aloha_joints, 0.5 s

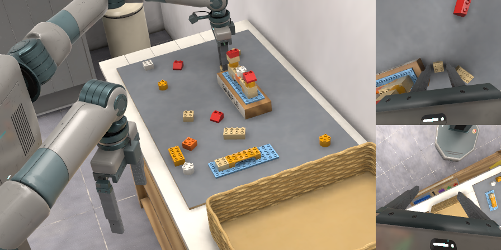R joints 114 40 -87 115 -66 98 -102, 494 -168 1039, 0 0 -100, 0 100 0, 128. L joints 109 86 -120 78 94 -79 16, 460 745 774, 0 0 -100, -41 91 0, 50. Torso joints 578. Base. Camera 967 -985 1931, -29 74 -61, 95 27 -13
[1.900, 1.495, -2.101, 1.368, 1.634, -1.371, 0.279, 0.39, 1.988, 0.690, -1.520, 2.004, -1.143, 1.715, -1.786, 1.00, 0.578, 0.000, 0.000, 0.000]

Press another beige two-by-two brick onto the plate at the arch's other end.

[1.887, 1.491, -2.104, 1.363, 1.640, -1.356, 0.277, 0.08, 1.988, 0.690, -1.521, 2.004, -1.143, 1.715, -1.786, 1.00, 0.578, 0.000, 0.000, 0.000]
